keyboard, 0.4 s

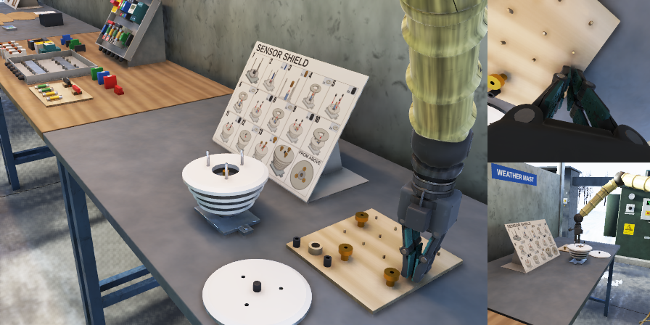R 294 520 682, 0 100 0, 75 0 -66, 7. Camera 555, 0 43 90, 100 0 0

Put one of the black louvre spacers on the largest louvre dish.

> r3 w1 x7
